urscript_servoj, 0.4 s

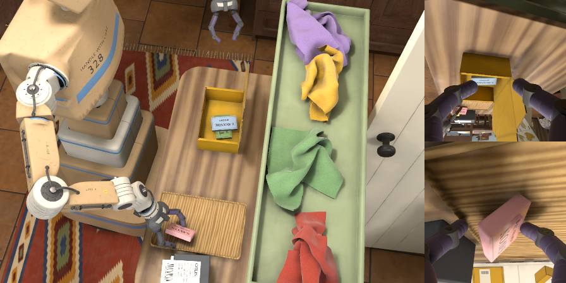R joints 88 67 -115 105 -35 -30 35, 464 -431 28, 54 -6 -84, 12 99 1, 60, tips 0 -40 146, 0 37 146. L joints 102 61 -99 105 -55 16 -16, 442 256 175, 23 -53 -82, 92 40 0, 40, tips 0 28 146, 0 -28 146. Torso joints 466. Base. Camera 696 -937 1646, -12 46 -88, 97 26 1
servoj([1.5325, 1.1624, -2.0036, 1.8347, -0.6190, -0.5215, 0.6052]) # right
rq_move(134) # right
set_thumb([0.000, -0.040, 0.146]) # right
set_index([0.000, 0.037, 0.146]) # right
servoj([1.7780, 1.0637, -1.7216, 1.8386, -0.9598, 0.2855, -0.2790]) # left
rq_move(175) # left
set_thumb([0.000, 0.028, 0.146]) # left
set_index([0.000, -0.028, 0.146]) # left
set_torso([0.466])
set_base([0.000, 0.000, 0.0000])

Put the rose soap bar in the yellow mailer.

servoj([1.5208, 1.1310, -2.0185, 1.8320, -0.6020, -0.5463, 0.6242]) # right
rq_move(124) # right
set_thumb([0.000, -0.041, 0.146]) # right
set_index([0.000, 0.040, 0.147]) # right
servoj([1.7774, 1.0622, -1.7220, 1.8372, -0.9594, 0.2859, -0.2793]) # left
set_base([0.000, 0.000, 0.0002])
